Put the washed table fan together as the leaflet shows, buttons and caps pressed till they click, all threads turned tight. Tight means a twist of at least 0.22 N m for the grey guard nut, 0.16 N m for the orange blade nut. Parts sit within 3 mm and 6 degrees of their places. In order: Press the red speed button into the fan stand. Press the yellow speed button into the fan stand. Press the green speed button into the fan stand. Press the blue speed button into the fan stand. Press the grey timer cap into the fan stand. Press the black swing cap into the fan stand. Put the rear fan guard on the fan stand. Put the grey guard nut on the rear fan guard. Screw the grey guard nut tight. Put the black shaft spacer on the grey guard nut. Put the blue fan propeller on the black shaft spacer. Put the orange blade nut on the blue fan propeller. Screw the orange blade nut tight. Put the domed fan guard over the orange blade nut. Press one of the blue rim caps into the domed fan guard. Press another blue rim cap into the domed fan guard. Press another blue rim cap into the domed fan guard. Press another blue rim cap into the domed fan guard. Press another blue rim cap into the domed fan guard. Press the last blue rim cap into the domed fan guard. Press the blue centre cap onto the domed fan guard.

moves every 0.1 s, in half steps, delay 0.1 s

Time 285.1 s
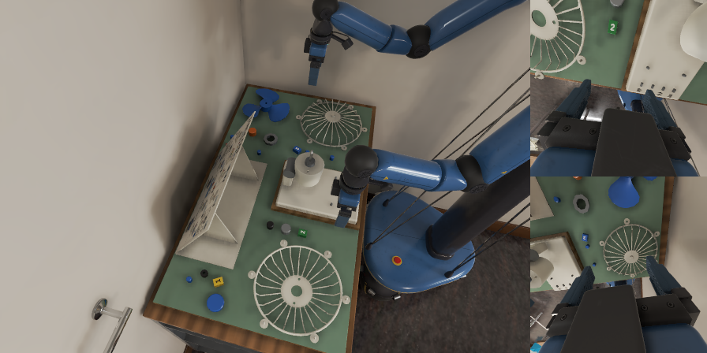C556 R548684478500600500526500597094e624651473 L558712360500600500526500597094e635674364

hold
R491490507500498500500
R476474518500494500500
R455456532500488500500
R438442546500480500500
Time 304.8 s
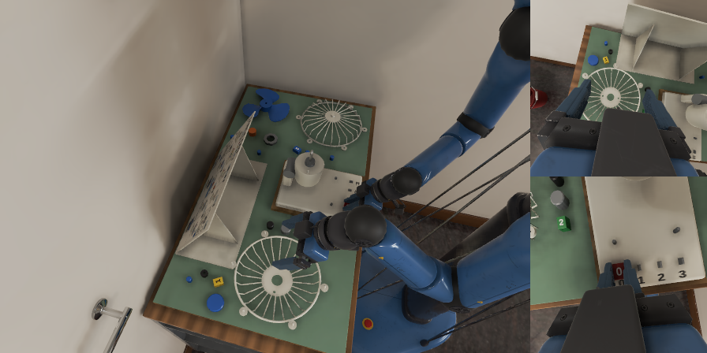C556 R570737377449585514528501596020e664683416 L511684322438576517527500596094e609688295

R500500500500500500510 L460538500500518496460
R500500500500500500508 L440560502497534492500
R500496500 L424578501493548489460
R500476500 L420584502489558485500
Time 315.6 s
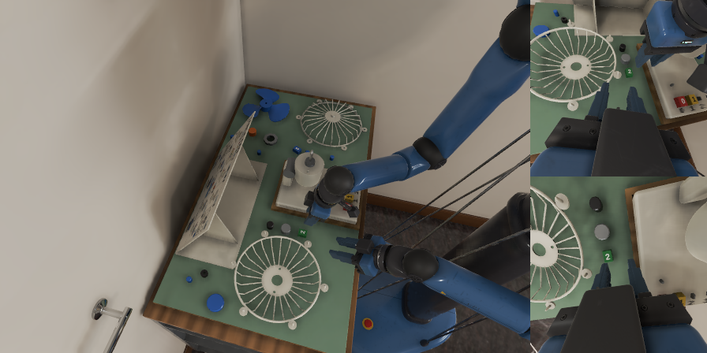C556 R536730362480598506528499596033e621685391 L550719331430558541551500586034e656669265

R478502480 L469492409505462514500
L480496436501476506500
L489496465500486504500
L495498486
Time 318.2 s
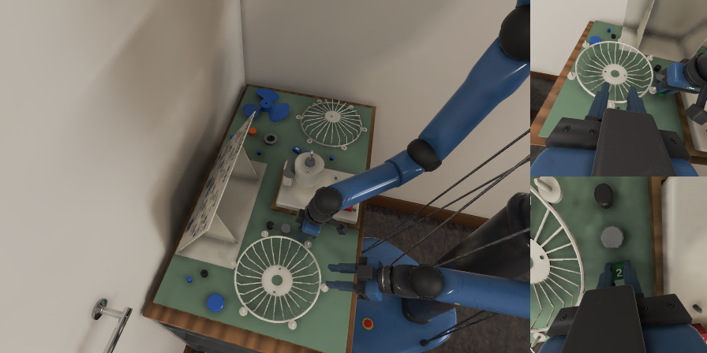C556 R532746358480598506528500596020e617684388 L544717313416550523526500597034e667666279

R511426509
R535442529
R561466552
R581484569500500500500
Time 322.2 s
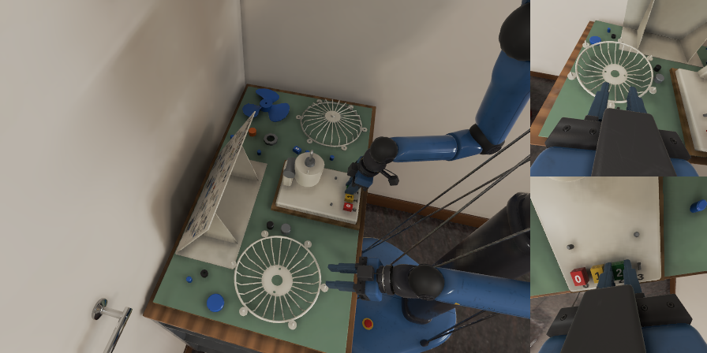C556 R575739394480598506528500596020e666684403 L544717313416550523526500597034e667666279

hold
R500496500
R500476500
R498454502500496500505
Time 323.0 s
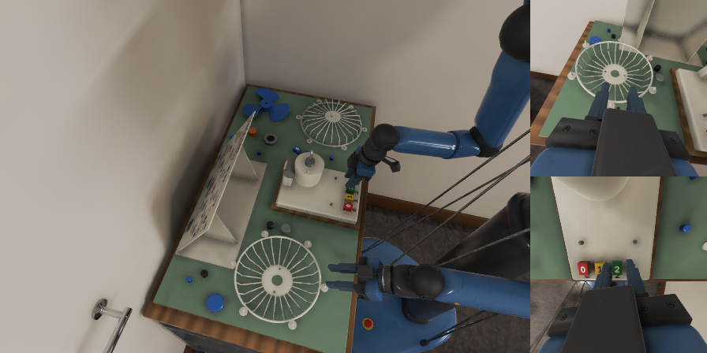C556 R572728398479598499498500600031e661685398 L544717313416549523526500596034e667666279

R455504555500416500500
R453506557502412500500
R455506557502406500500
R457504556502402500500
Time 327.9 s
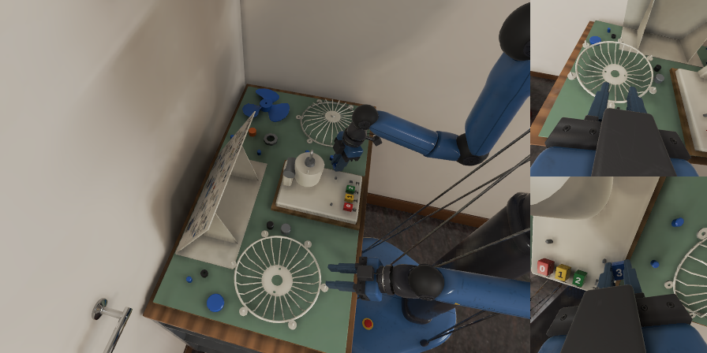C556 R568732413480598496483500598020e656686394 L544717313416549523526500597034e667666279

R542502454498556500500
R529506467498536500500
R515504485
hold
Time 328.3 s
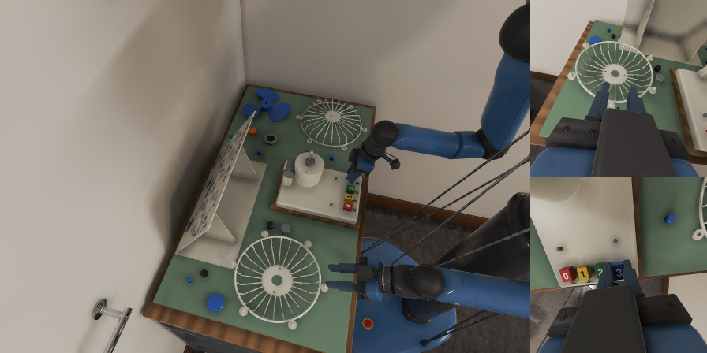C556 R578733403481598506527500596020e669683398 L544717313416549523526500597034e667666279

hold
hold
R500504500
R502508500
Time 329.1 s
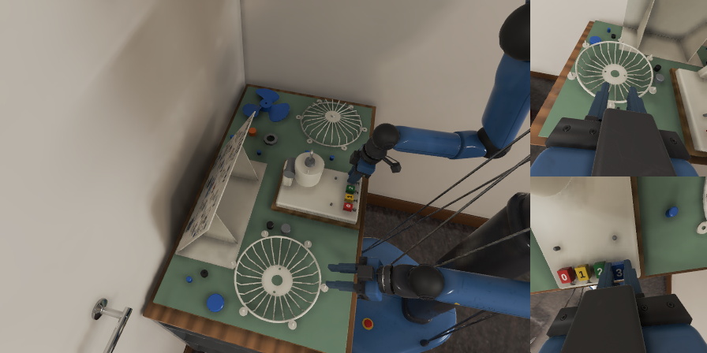C556 R578735403481598505527500596020e669683398 L544717313416550523526500597034e667666279

R500510500
R500510500
R500510500
R500510500
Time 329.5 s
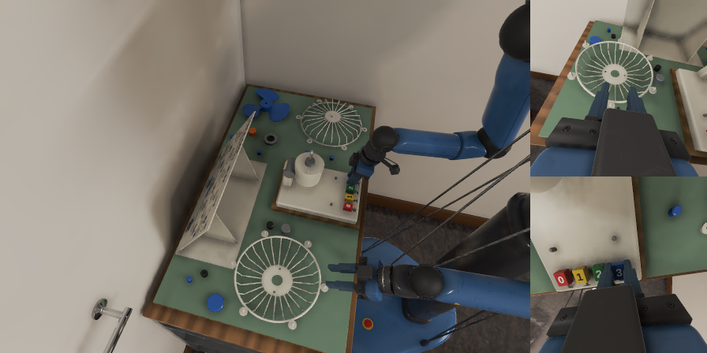C556 R578737403481598505527500596020e669683398 L544717313416550523526500597034e667666279

R500510500
R500512500
R500518500
R502518500
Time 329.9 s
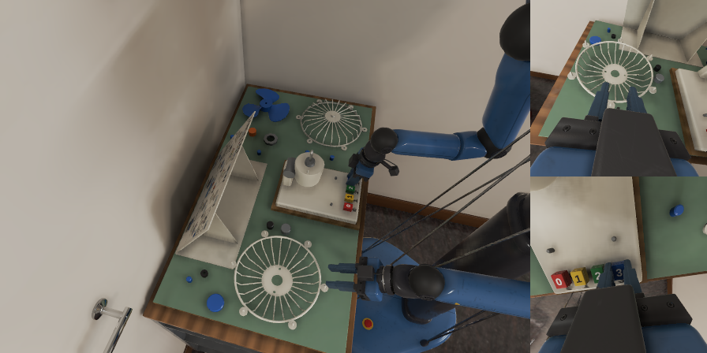C556 R578739403480598505527500596020e669683398 L544717313416549523526500596034e667666279

R500500500500500500500
R500500500500500498500
hold
hold
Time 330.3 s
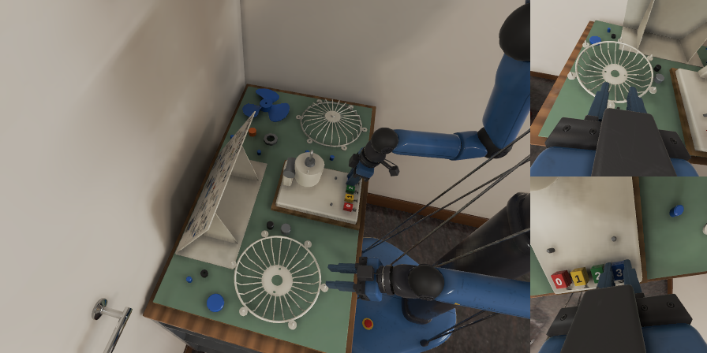C556 R578739403480598505527500596020e670683398 L543718313416550523526500597034e667666279

hold
hold
R502500500
R502500500500502498510
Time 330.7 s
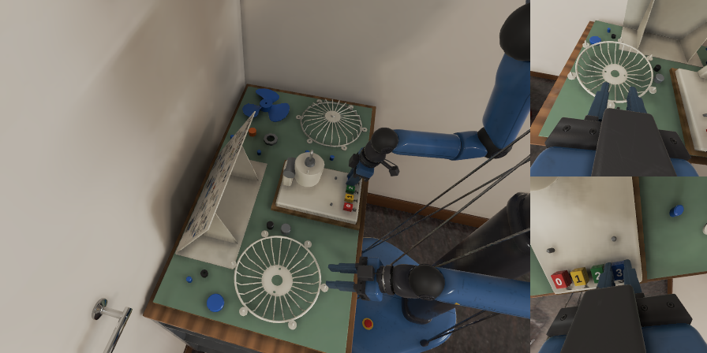C556 R578739403480598505527500596020e670683398 L544717313416549523526500597034e667666279

R502500500500502498508
hold
hold
hold
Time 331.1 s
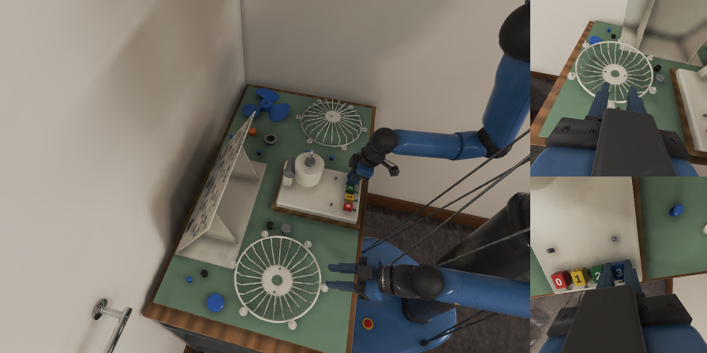C556 R578739403480598506528500596028e670683398 L544717313416550523526500597034e667666279

hold
R498496500
R498476500
R498454498500498500518
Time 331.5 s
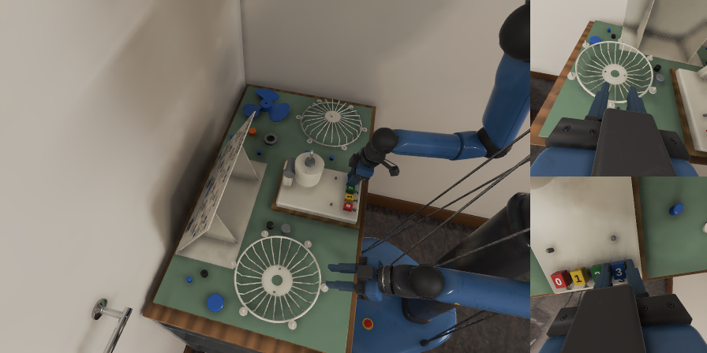C556 R578738403481598506528500596028e669683398 L544717313416550523526500597034e667666279

R485446485500494500500
R467452471500488498500
R443470451500480498500
R421488433500476500500
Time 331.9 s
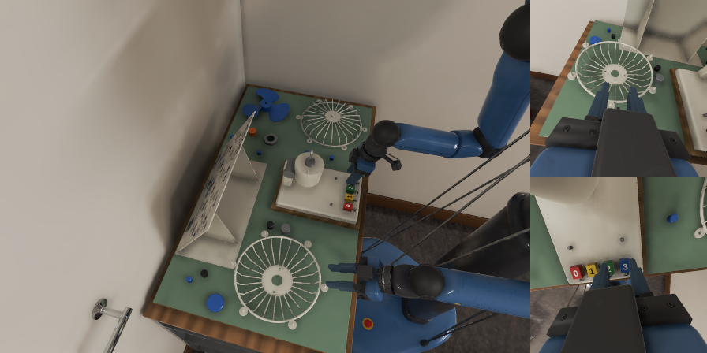C556 R575728399481598505524500597043e664684399 L544717313416549523526500597034e667666279

R412496424500472500500
R412498422498466500500
R412498424498462502500
R411498426498458504500
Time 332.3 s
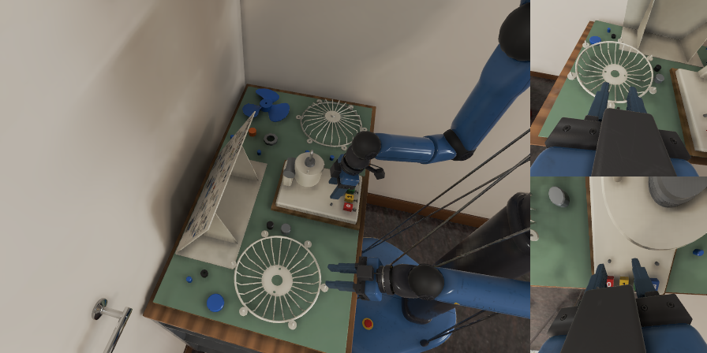C556 R556726384480598500502500600046e644687399 L543717313416550523526500597034e667666279

R407504433498456504500
R402512441498456502500
R401518451500462500500
R408520461500466500500
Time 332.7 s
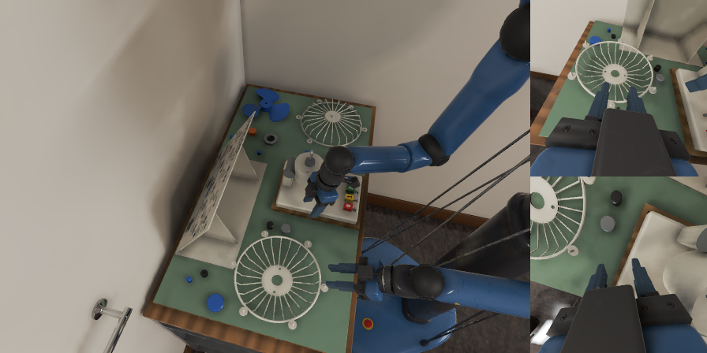C556 R536727369479598493470500595046e623686394 L544717313416549523526500597034e667666279

R429516473500476500500
R452510482500486500500
R477504492
hold
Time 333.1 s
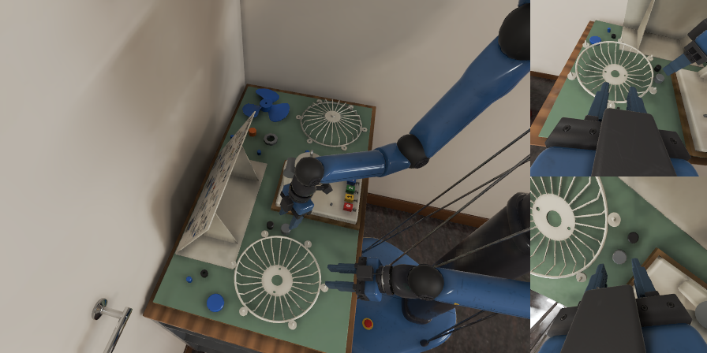C556 R519731361482598490452500588046e606680389 L543718313416550523526500597034e667666279

R500500502
hold
hold
hold
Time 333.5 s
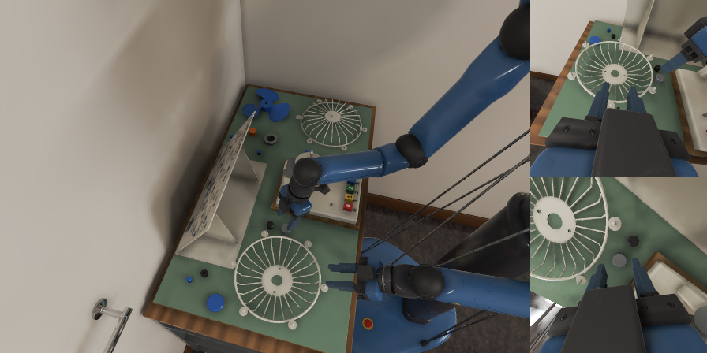C556 R519731361482598490452500588046e606680389 L544717313416549523526500597034e667666279

R500512500
R500526498
R500540500
R500548500
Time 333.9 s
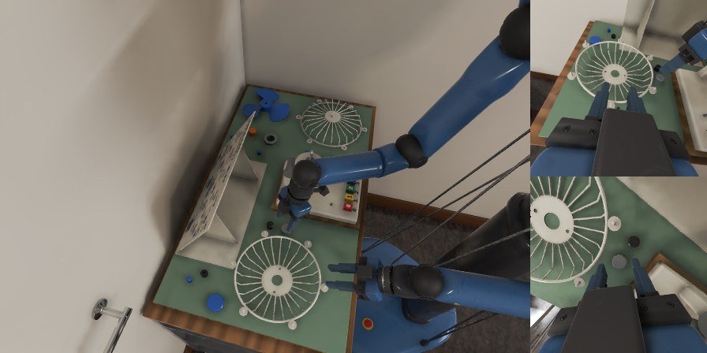C556 R519734361482598490452500588046e606681389 L544717313416550523526500597034e667666279

R500550500
R500546500
R500534500
R500520500500500500460
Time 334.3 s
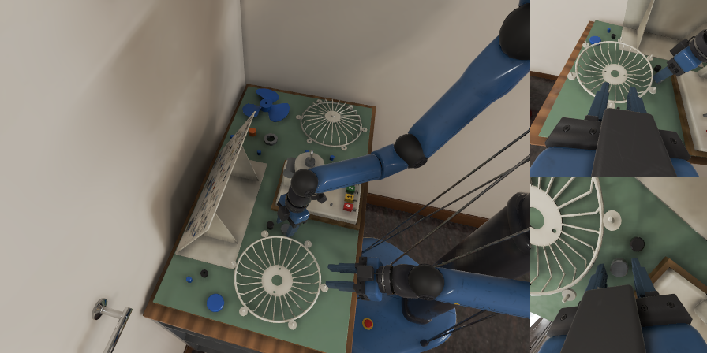C556 R519746361482598490452500588046e606680389 L544717313416550523526500597034e667666279

R500508500500500500460
R500502500500500500460
hold
hold
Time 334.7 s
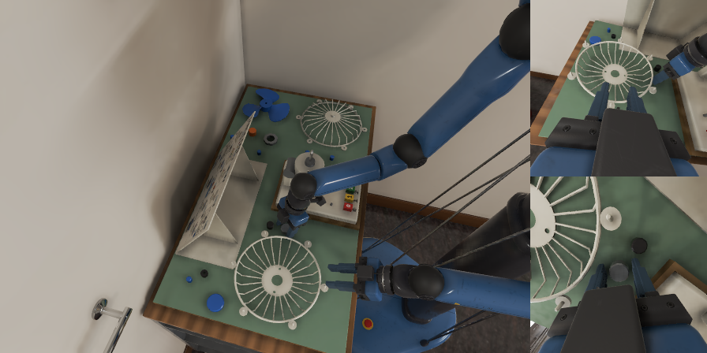C556 R519748361482598490452500588046e606680389 L544717313416550523526500597034e667666279

hold
R500498500500500500465
hold
hold
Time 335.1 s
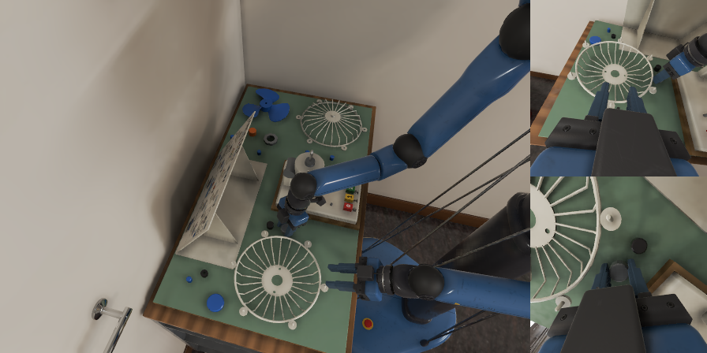C556 R519747361482598490452500588033e606680389 L544717313416550523526500597034e667666279

hold
R502480500
R502456500
R504436502
R511426505500502500500
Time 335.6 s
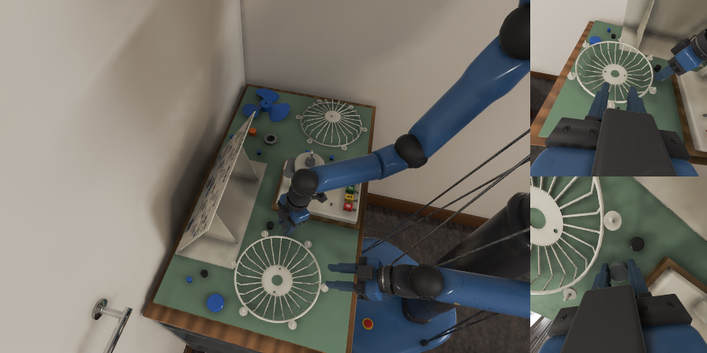C556 R519741361482598490452500588033e606681389 L544717313416550523526500596034e667666279

R538446516500508500500
R569476528500514500500
R596496537498520500500
R612502542500522500500
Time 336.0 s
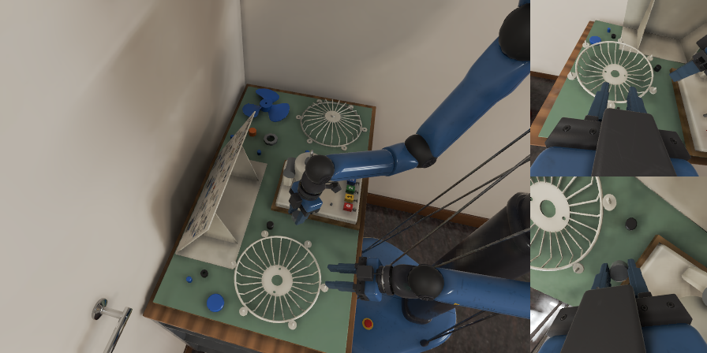C556 R529731366480598491459500591033e615684391 L543718313416550523526500596034e667666279

R615504547500522498500
R607506550502520496500
R579508547502516496500
R548508536500508498500
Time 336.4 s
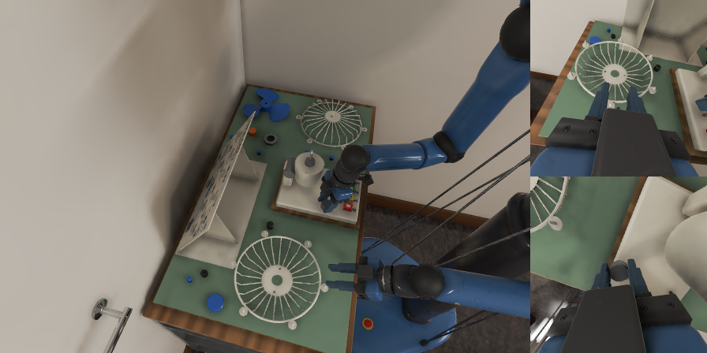C556 R553732376480598495474500596033e639688398 L544717313416549523526500596034e667666279

R524504520500504500500
hold
hold
hold
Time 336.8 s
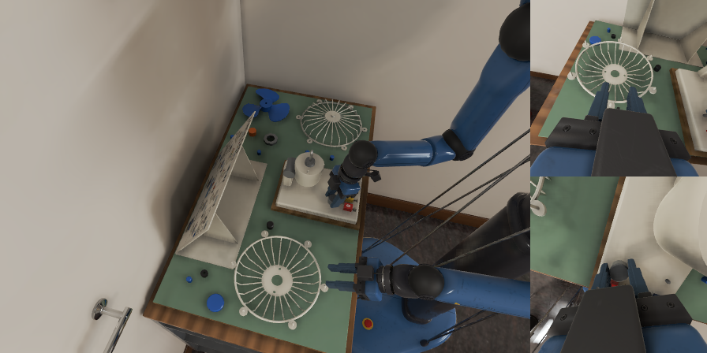C556 R557732380480598495476500597033e646687400 L544717313416550523526500596034e667666279

R500504500
R500508500
R500510500
R500510500
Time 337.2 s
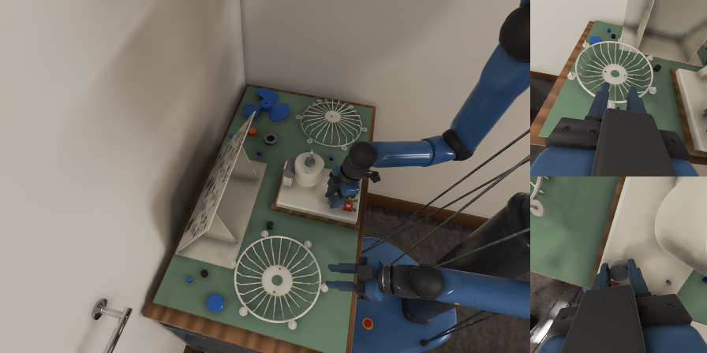C556 R557734380480598495476500597033e646687400 L544717313416550523526500597034e667666279

R500512500
R500512500
R500510500
R502510500
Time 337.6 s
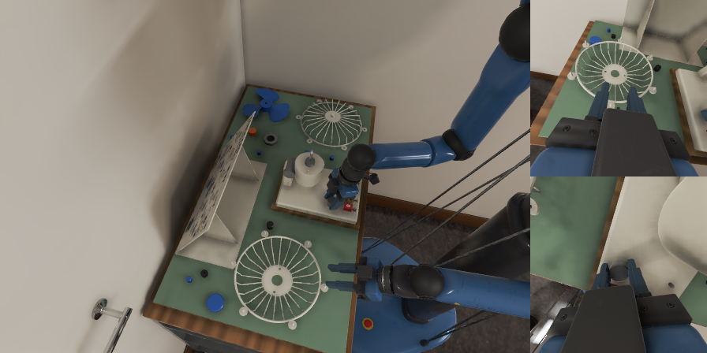C556 R557736380480598495476500597033e647687400 L544717313416550523526500597034e667666279

R502510500
R500510500
R500510500
R500510500
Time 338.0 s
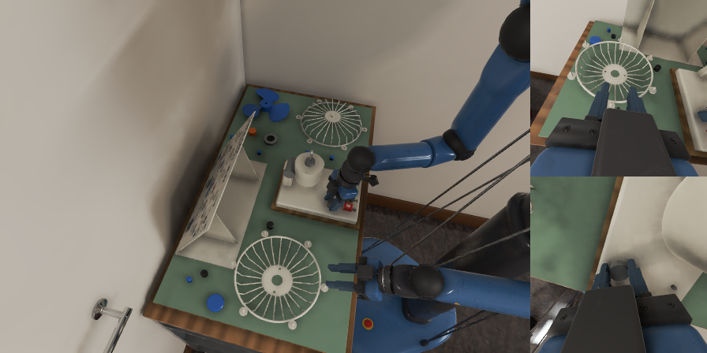C556 R557738380480598495476500597033e647687400 L544717313416549523526500596034e667666279

R500516500
R500518500
R498500500
R500500500
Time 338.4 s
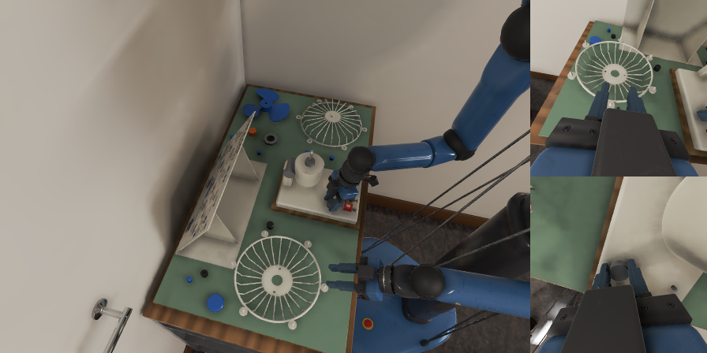C556 R557739380480598495476500597033e647687400 L544718313416549523526500597034e667666279

hold
hold
hold
hold
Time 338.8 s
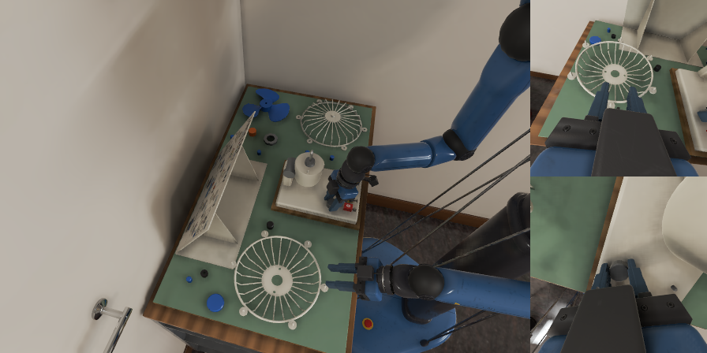C556 R557739380480598495476500597033e647687400 L544717313416550523526500597034e667666279

hold
R500500500500500500510
R500500500500500500508
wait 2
R500494500
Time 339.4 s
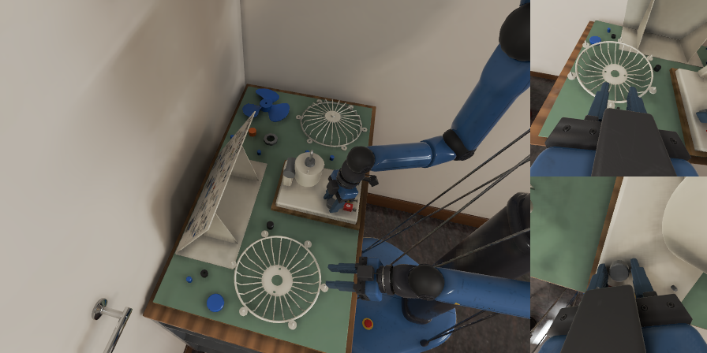C556 R557739380480598495476500597043e647687400 L544717313416550523526500597034e667666279

R500472500
R496448498500500500495
R477446486500500498500
R451456475
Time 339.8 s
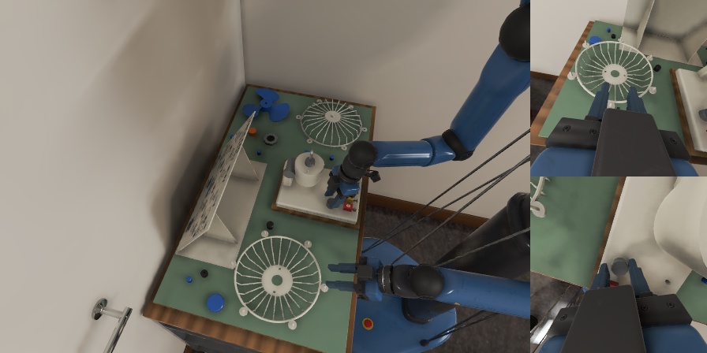C556 R556731379480598495476500597036e646687400 L544717313416549523526500596034e667666279

R418480464
R391500456
R380508461
R379508471
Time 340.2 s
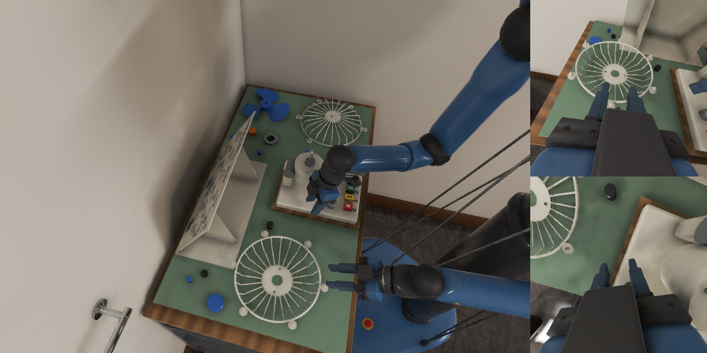C556 R537728371481598495476500597036e627687395 L544717313416550523526500597034e667666279

R379510479500500502500
R386512483
R412510488
R441506492498500502500
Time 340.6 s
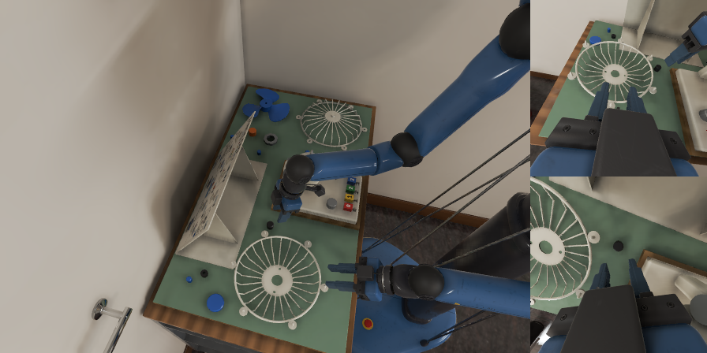C556 R511730366481598495476500597036e602679389 L544717313416550523526500597034e667666279

R470502497
hold
hold
R502500500
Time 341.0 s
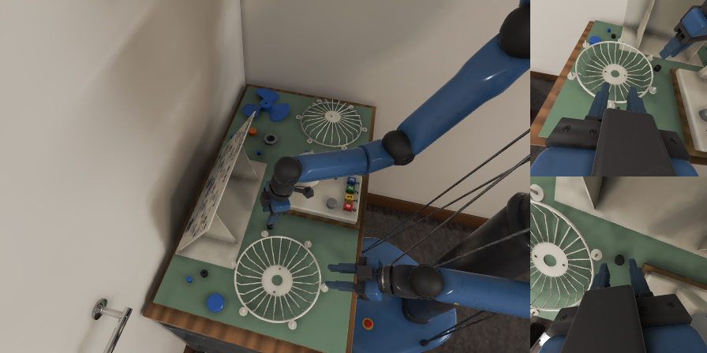C556 R506731366480598495476500597036e595675388 L544718313416550523526500597034e667666279

R500504500
R500514500
R500526498
R500538498
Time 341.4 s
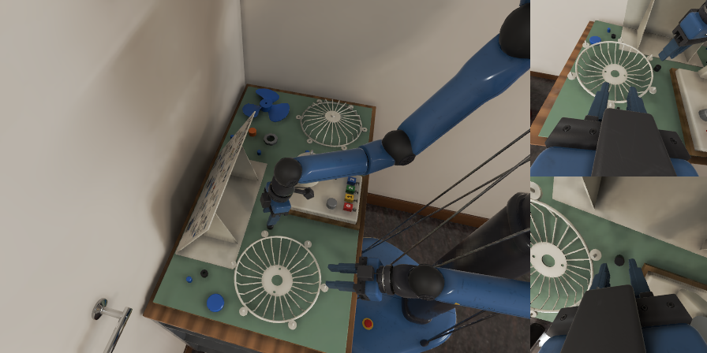C556 R506733365480598495476500597036e595675388 L544717313416550523526500597034e667666279

R500548500
R502550502
R502546500
R500534500
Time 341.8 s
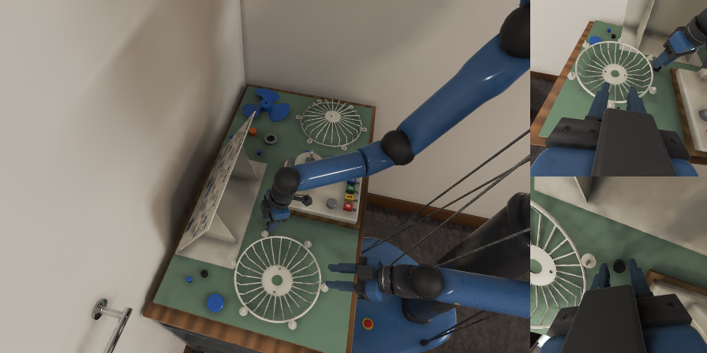C556 R506744365480598495476500597036e594674387 L544717313416550523526500597034e667666279

R500520500500500502464
R500508500
hold
hold
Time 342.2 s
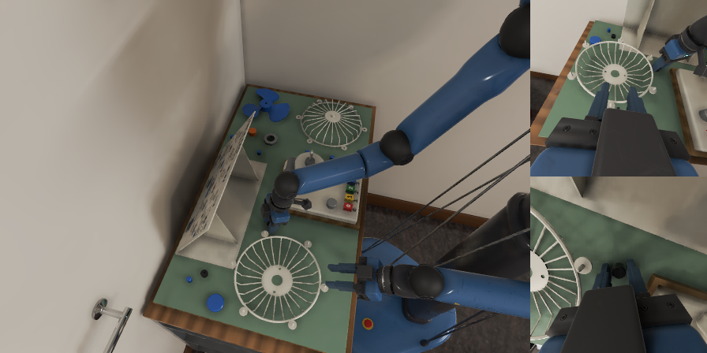C556 R506748365479598495476500597024e594674387 L544717313416550523526500597034e667666279

hold
R500500500
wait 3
R500480500
R500460500
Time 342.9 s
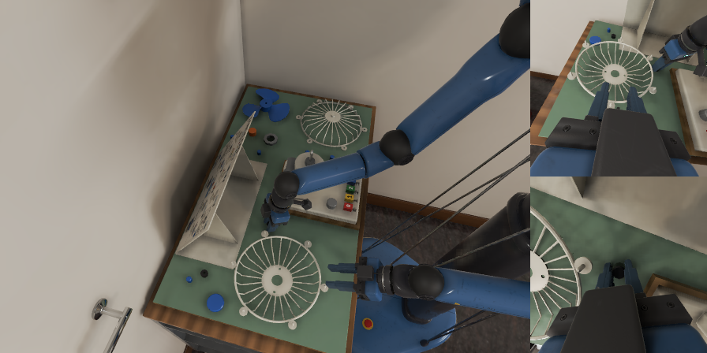C556 R506746365479598495476500597023e594674387 L544717313416550523526500597034e667666279

R502440502500500498500
R511428505502502496500
R540430514503504492500
R571442523503508492500
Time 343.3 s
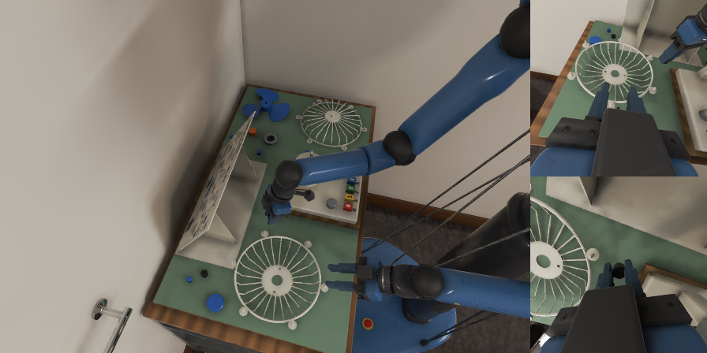C556 R508733366481598496477500597023e596675388 L544717313416550523526500596034e667666279

R595458531501510494500
R610474532502510496500
R615490529500512498500
R613502527500514500500
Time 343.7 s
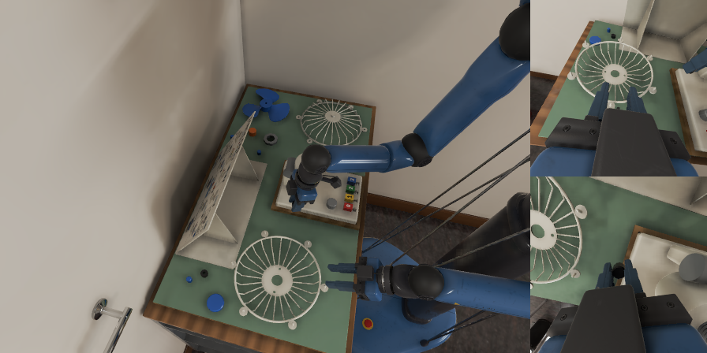C556 R529725372484599498484500599023e612683392 L544717313416550523526500596034e667666279

R608510536500514502500
R601516549500514504500
R581520571499512506500
R563520590499512506500
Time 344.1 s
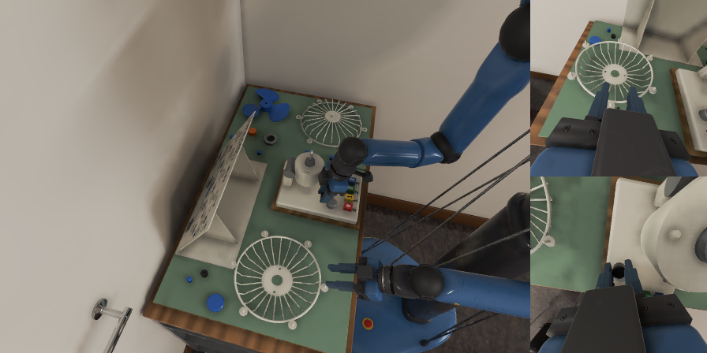C556 R552727382481598499495500600023e636687398 L544717313416549523526500596034e667666279

R551518598500510504500
R543520594502508502500
R533518573
R524514546502502498500
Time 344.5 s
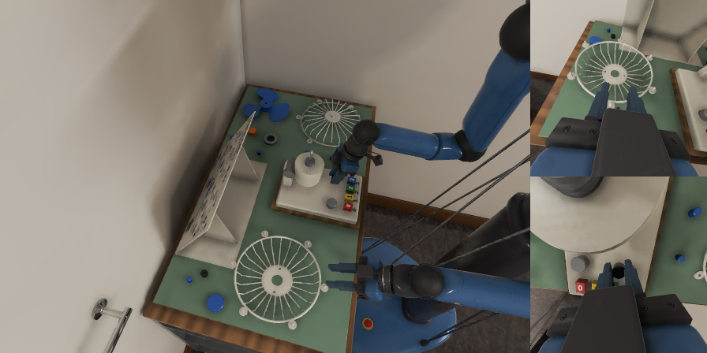C556 R563732404478598499501501600023e655686397 L544717313416549523526500596034e667666279

R514508523
hold
hold
hold
R500502500
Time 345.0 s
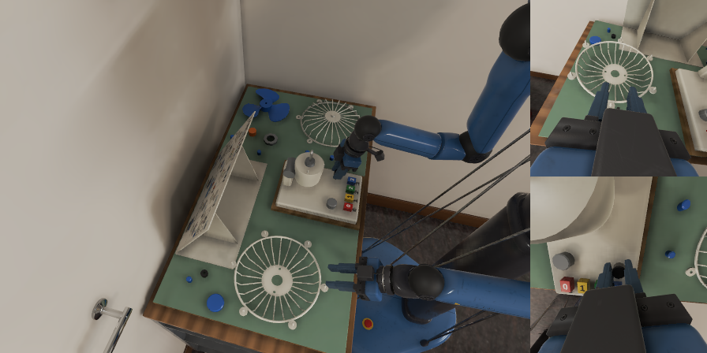C556 R565733406479598500502500600023e656686397 L544717313416550523526500597034e667666279

R500506500
R500510500
R500512500
R500510500
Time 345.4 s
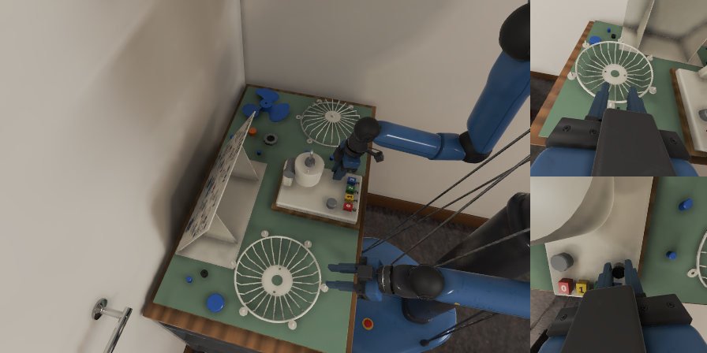C556 R565735406479598500502500600023e656686397 L544717313416550523526500597034e667666279

R500510500
R500510500
R500510500
R502512500
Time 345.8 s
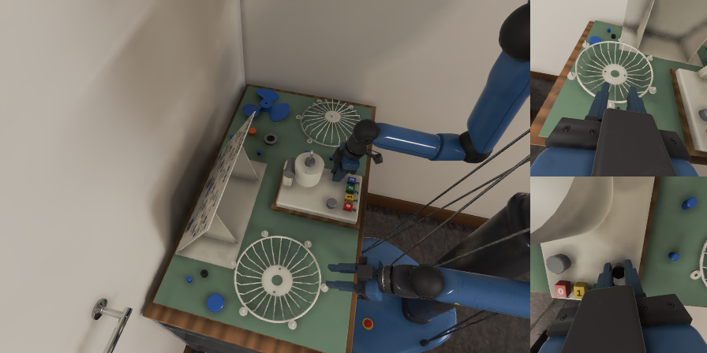C556 R565737406479598500502500600023e656686397 L544717313416550523526500597034e667666279

R502512500
R500510500
R500512500
R500516500
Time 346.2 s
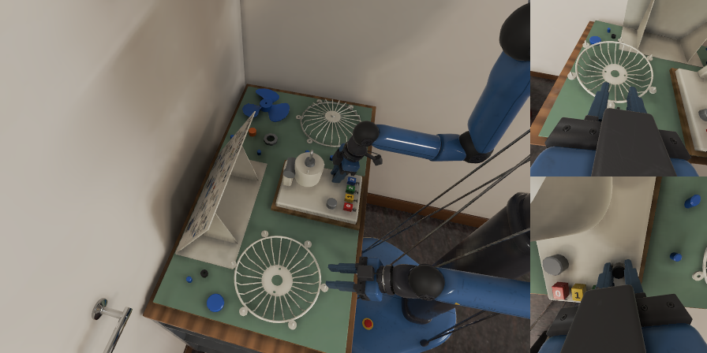C556 R565739406479598500502500600023e657686397 L544717313416549523526500596034e667666279

R500516500
R498500502500500500500
R500500500
hold
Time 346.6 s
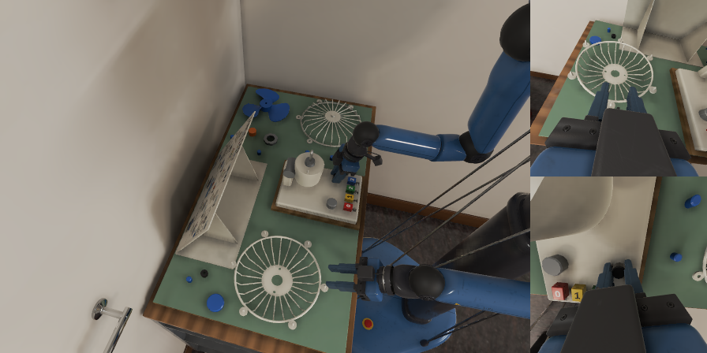C556 R565739406479598500502500600023e657686397 L544718313416549523526500597034e667666279

hold
hold
hold
L496500502500500500481
